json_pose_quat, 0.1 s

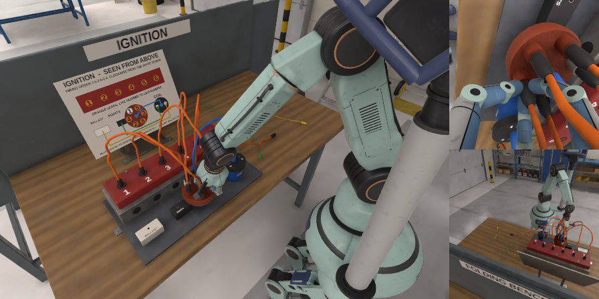R 379 189 956, 27 -15 -95, 90 -31 31, 10, tips 0 -10 144, 11 8 146, -13 8 147. Base. Camera 32 579 1621, 43 -58 -69, -80 -60 1
{"arm": {"position": [0.379, 0.189, 0.956], "rotation": [0.142, 0.807, 0.569, 0.067], "gripper": 0.010, "thumb": [0.000, -0.010, 0.144], "index": [0.011, 0.008, 0.146], "middle": [-0.013, 0.008, 0.147]}, "base": [0.000, 0.000, 0.000]}

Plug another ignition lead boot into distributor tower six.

{"arm": {"position": [0.380, 0.188, 0.951], "rotation": [0.142, 0.807, 0.570, 0.063], "gripper": 0.000, "thumb": [-0.001, 0.000, 0.139], "index": [-0.007, -0.004, 0.135], "middle": [0.008, -0.004, 0.135]}}
